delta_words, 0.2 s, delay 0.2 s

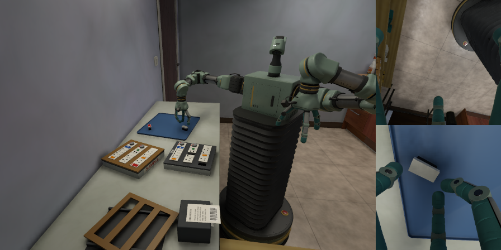R -48 591 1317, 0 100 -1, -73 0 68, 39, tips 0 -59 147, 10 6 147, -10 6 147. L 427 363 716, 0 100 0, -70 0 72, 142, tips 0 82 147, 71 -41 147, -71 -41 147. Base. Camera 658, -1 43 90, 100 1 0

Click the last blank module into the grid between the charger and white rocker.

R left 1 down 30 away 1 tipaway 1 open 1t500499500i500500500m500500500 L right 0 tipaway 0 B500500500
